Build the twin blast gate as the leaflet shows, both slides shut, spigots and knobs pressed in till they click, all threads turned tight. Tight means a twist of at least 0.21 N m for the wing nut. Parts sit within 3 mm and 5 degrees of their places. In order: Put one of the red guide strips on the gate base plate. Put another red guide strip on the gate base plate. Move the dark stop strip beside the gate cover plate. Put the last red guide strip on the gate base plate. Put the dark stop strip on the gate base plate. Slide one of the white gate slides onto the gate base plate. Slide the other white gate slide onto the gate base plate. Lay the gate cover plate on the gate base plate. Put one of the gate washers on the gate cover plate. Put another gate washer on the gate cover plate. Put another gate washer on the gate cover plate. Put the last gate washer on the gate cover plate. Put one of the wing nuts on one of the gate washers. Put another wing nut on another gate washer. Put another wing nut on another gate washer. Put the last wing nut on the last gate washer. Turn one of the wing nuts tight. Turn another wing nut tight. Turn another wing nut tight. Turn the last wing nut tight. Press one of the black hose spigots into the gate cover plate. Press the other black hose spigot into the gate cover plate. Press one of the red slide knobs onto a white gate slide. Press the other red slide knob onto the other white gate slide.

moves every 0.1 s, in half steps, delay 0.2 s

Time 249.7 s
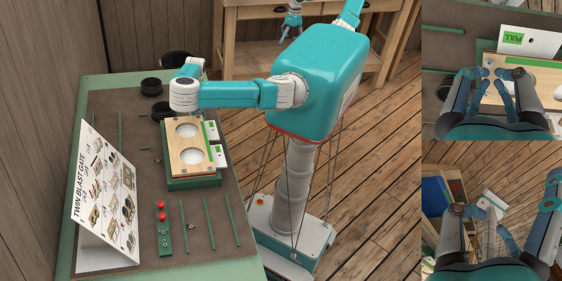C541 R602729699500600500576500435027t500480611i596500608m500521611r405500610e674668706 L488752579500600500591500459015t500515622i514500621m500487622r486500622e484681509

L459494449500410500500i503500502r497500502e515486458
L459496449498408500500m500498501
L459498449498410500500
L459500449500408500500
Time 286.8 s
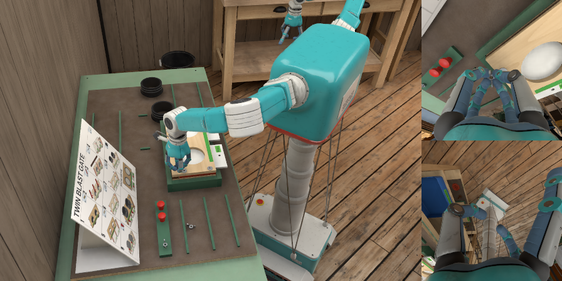C541 R602729699500600500576500435027t500480611i596500608m500521611r405500610e674669706 L478752502499600498475501597009t500510623i512500623m500489623r490500623e524663460

L522494608500540502500
L524496610500540502500
L522496610500538500500
L522498610502538500500e427534577
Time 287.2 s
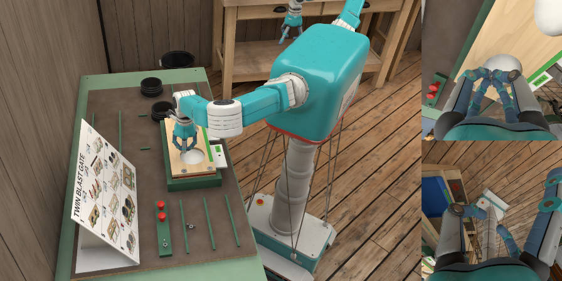C541 R602729699500600500576500435027t500480611i596500608m500521611r405500610e674668706 L482751526498600499505501600009t500510623i512500623m500489623r490500623e511670466

L522498608502540502500e433528585
L524498608500540502500e437528591
L522500604500538500500
L519500598500536500500m501511494r509500496
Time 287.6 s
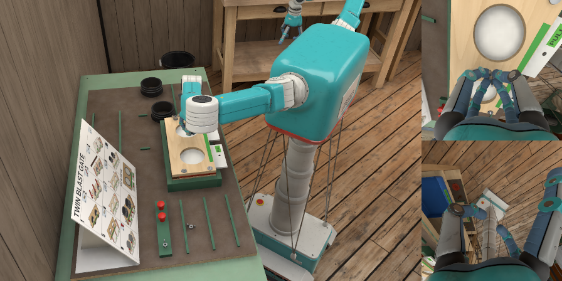C541 R602729699500600500576500435027t500480611i596500608m500521611r405500610e674668706 L486751550497600500534501594009t500510623i512500623m500489623r490500623e496677481

L519500590502532502500m501511494
L517502576502528502500m501511494
L513502560502522500500i489500494m501511494
L509504546500516500500m501511494
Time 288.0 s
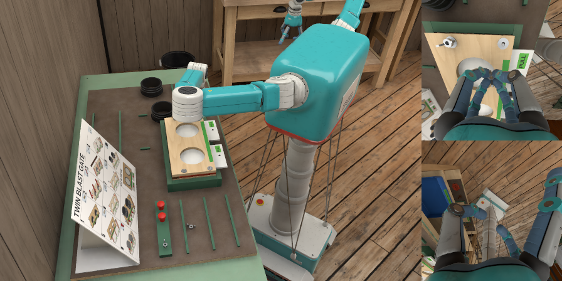C541 R602729699500600500576500435027t500480611i596500608m500521611r405500610e674668706 L490752572496600501558501582009t500510623i512500623m500489623r489500623e486683501

L506506530500510500500m501511494
L504508514500506502500m501511494
L502504504m501511494
Lm501511495r510500495
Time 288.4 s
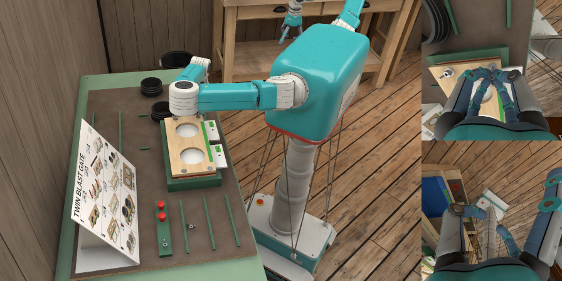C541 R602729699500600500576500435027t500480611i596500608m500521611r405500610e674669706 L492753582497600501568501574009t500511623i511500623m500489623r489500623e483686511

Lm501511495
Lm501511495
L500498498m501511494
L500502498498500498500m501511494
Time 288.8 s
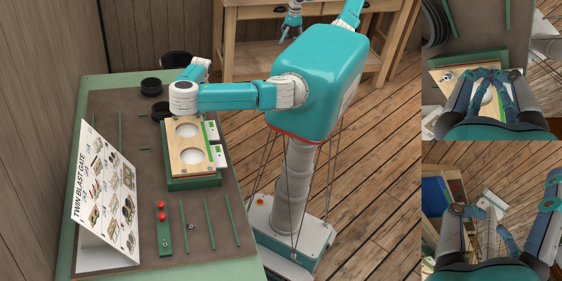C541 R602729699500600500576500435027t500480611i596500608m500521611r405500610e674669706 L492754583496600501568502573009t500511623i511500623m500489623r489500623e483686512

L500504498494500496500m501511494
L500506498m501511494
L500508498m501511494
L500510498m501511494
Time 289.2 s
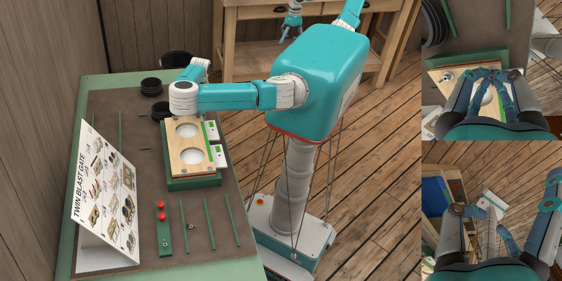C541 R602729699500600500576500435027t500480611i596500608m500521611r405500610e674669706 L492755583497600499568502573009t500511623i511500623m500489623r489500623e483687513

L502508498m501511494
L502508500m501511494
L500508500i490501495m501510495
L502498498i490501495m501510495r510501495
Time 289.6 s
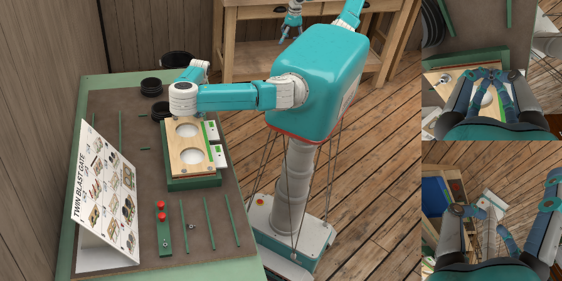C541 R602729699500600500576500435027t500480611i596500608m500521611r405500610e674669706 L492757582498600499568502573008t500511623i511500623m500489623r489500623e483688513

L502496498m501510495r510501495
Li489501495m501510495r510501495
Li489501495m501511495r510501495
Li489501495m501511495r510501495
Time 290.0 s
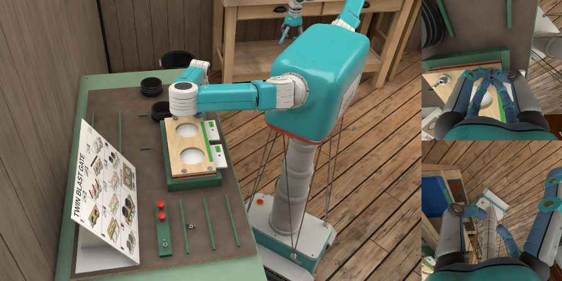C541 R602729699500600500576500435027t500480611i596500608m500521611r405500610e674669706 L492757583498600499568503573008t500511623i511500623m500489623r489500623e482688513

Li489501495m501511495r510501495
Lt500493497i490501495m501510495r509501495
Lt500497499i496500498m501504498r504500498
Lt500501500i501500500m500499500r499500500
L500496500t500502500i502500500m500498500r498500500
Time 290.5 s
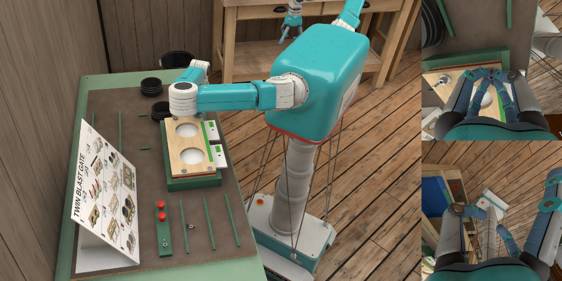C541 R602729699500600500576500435027t500480611i596500608m500521611r405500610e674669706 L492757583498600499568503573009t500511623i512500623m500489624r489500623e482688513

Lt500503500i503500500m500497500r497500500
Lt500504500i504500500m500496500r496500500
Lm500496500r496500500
L502498498
hold
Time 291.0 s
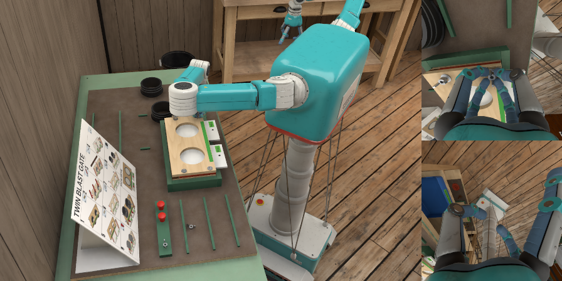C541 R602729699500600500576500435027t500480611i596500608m500521611r405500610e674669706 L492757583498600499568503573017t500515624i515500624m500485624r485500623e483688513

hold
hold
hold
L500476498500498500500t500501500r499500500
L498456490500492500500i501500499
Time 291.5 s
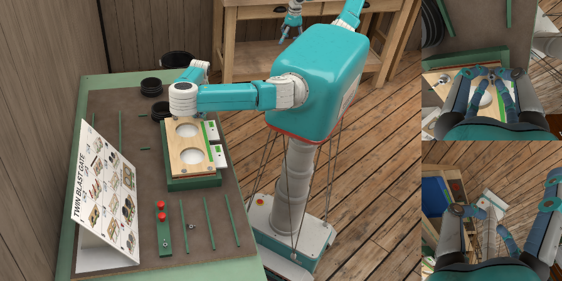C541 R602729699500600500576500435027t500480611i596500608m500521611r405500610e674669706 L492757582498600499568503573020t500516624i517500624m500483624r483500624e483688513

L495458458500474500500
L491470426500452500500
L485482402500438500500
L484488394500432498500
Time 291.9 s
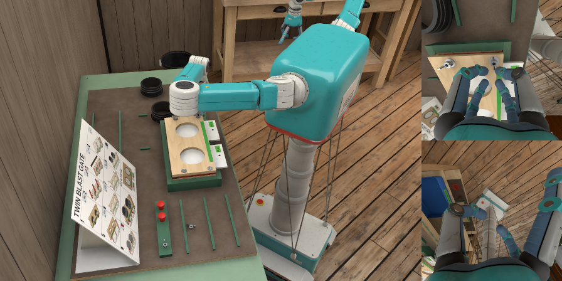C541 R602729699500600500576500435027t500480611i596500608m500521611r405500610e674669706 L491750577498600498558503582021t500517624i517500623m500483624r482500624e483684509

L484490390500428498500
L484490388500426500500
L484494390500428500500
L482494390500428500500
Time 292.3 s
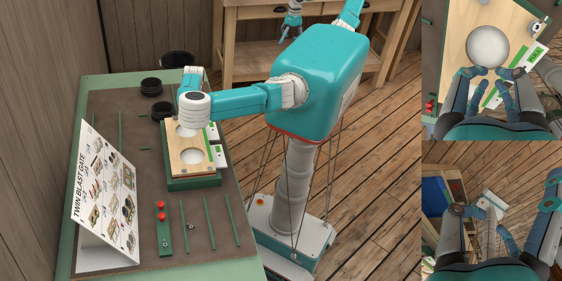C541 R602729699500600500576500436027t500480611i596500608m500521611r405500610e674669706 L488748554499600498510502599021t500517624i518500623m500483624r482500624e492679487

L482496390500430500500
L482496390500428500500
L484498390500428500500
L484498390500430500500
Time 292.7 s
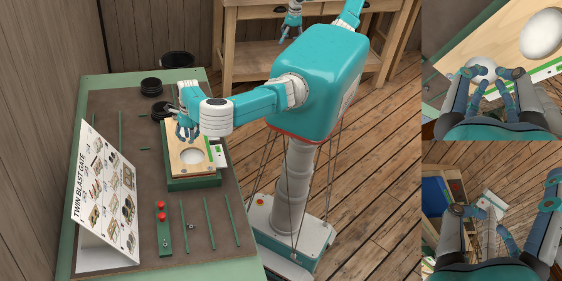C541 R602729699500600500576500435027t500480611i596500608m500521611r405500610e674669706 L484747530500600498458502591021t500517624i518500623m500483624r482500624e508671469

L482500388500428500500
L482500390500428500500e558476477
L482500390498428500500e550482481
L484502392500430500500e542486487
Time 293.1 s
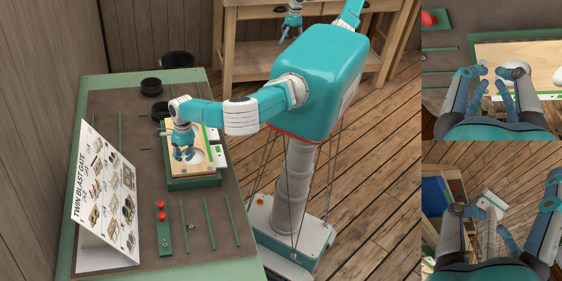C541 R602729699500600500576500436027t500480611i596500608m500521611r405500610e674669706 L481748506501600499417501556021t500517624i518500623m500483624r482500624e523663460

L484506390500430500500
L484506390500430500500
L482506390498428500500
L482508388498428500500
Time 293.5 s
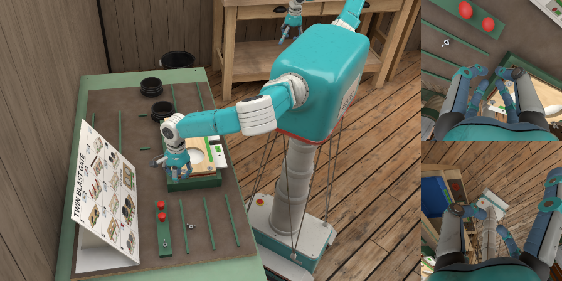C541 R602729699500600500576500435027t500480611i596500608m500521611r405500610e674669706 L477749483501600500400501506021t500517624i518500623m500483624r482500624e533659457

L484512392500430500500
L484516392500430502500
L484522396498434500500
L485524404498438500500
